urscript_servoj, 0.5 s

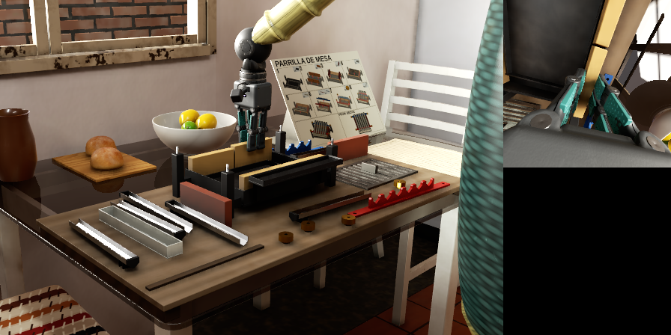R joints 121 26 20 80 -41 -50 -66, 870 -352 125, 0 0 -100, 99 -12 0, 18. Torso joints 626. Base. Camera -75 756 515, 62 -73 -30, -76 -65 2
servoj([2.1204, 0.4593, 0.3465, 1.4015, -0.7232, -0.8813, -1.1517])
rq_move(215)
set_torso([0.626])
set_base([0.000, 0.000, 0.0000])

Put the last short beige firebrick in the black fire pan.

servoj([2.1128, 0.4587, 0.3450, 1.3994, -0.7239, -0.8727, -1.1519])
rq_move(255)
set_base([0.000, 0.000, 0.0001])
